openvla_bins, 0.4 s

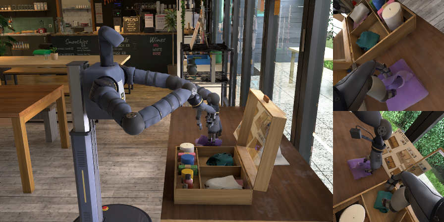R 185 72 1607, 2 95 30, 85 -18 50, 30, tips 15 24 124, 24 69 125, 6 69 125, -10 40 66, -21 39 60. L 241 154 1821, 0 79 62, -3 -62 79, 41, tips 15 -18 125, 25 -73 127, 6 -75 126, -10 -41 62, -21 -40 56. Base. Camera 743, -2 -95 -30

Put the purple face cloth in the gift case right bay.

128 128 128 128 128 128 80 128 128 128 128 128 128 128 128 128 128 128 128 128 128 128 128 129 124 116 129 127 151 128 127 128 128 128 128 128 126 128 128 128 129 128 128 129 128 128 128
